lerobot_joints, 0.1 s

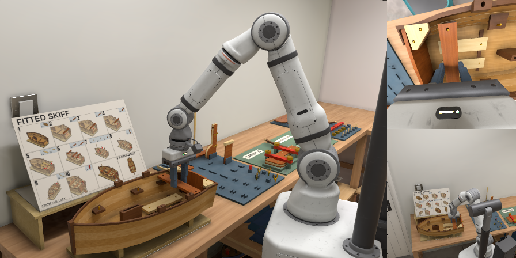R joints -5 20 123 0 37 29, 482 35 146, 0 0 -100, 41 91 0, 33. Torso joints 528. Camera 46 1097 698, 33 -89 -30, -93 -36 4
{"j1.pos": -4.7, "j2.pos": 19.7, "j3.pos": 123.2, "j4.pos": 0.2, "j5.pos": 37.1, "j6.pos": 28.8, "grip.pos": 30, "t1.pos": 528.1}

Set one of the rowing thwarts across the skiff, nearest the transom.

{"j1.pos": -4.7, "j2.pos": 20.0, "j3.pos": 123.3, "j4.pos": 0.2, "j5.pos": 36.8, "j6.pos": 28.8, "grip.pos": 0, "t1.pos": 528.1}
